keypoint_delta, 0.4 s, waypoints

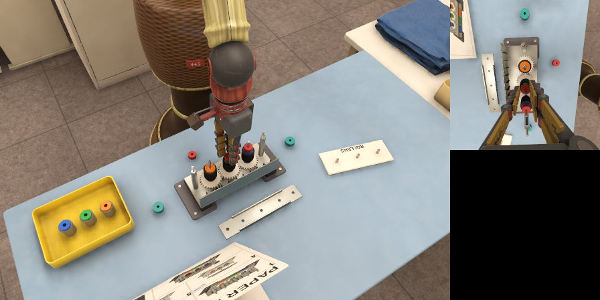R 9 705 475, 0 100 0, -51 0 86, 23. Base. Camera 817, 0 82 57, 100 0 0

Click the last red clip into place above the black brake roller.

R500501500506500490494500511 B500500500
